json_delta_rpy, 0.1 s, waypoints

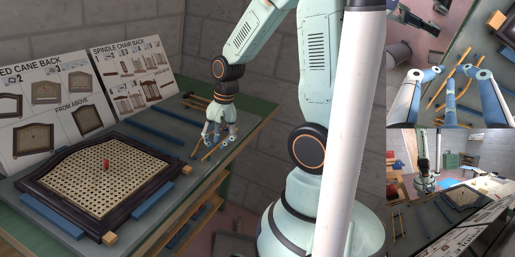R 259 -107 82, -1 0 -100, 100 -4 -1, 24, tips 0 -20 146, 17 10 147, -18 10 147. Base. Camera -36 680 586, 38 -79 -48, -87 -48 10

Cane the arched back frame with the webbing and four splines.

{"arm": {"position": {"x": 16.5, "y": -9.3, "z": -27.2}, "thumb": {"thumb_x": 0.0, "thumb_y": -0.8, "thumb_z": 0.2}, "index": {"index_x": -0.3, "index_y": -0.1, "index_z": 0.2}, "middle": {"middle_x": 0.1, "middle_y": -0.2, "middle_z": 0.0}}, "base": {"forward": -0.1, "left": -0.3, "turn_left": 0.0}}
